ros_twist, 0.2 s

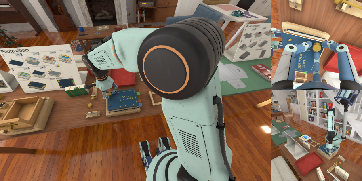R 399 308 923, -1 -1 -100, 97 -26 -1, 32, tips 0 -24 147, 21 12 146, -21 12 147. Base. Head -10 55. Camera 49 198 1421, 57 -10 -82, -17 -98 0

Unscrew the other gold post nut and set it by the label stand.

twist: {linear: {x: 0.000, y: 0.000, z: 0.000}, angular: {x: -0.02, y: -0.04, z: -2.22}}
gripper: {position: 0.032}
thumb: {thumb_x: 0.000, thumb_y: 0.000, thumb_z: 0.000}
index: {index_x: 0.000, index_y: 0.000, index_z: 0.000}
middle: {middle_x: 0.000, middle_y: 0.000, middle_z: 0.000}
cmd_vel: {linear: {x: 0.000, y: 0.000}, angular: {z: 0.00}}
head: {pan: 0.00, tilt: 0.00}
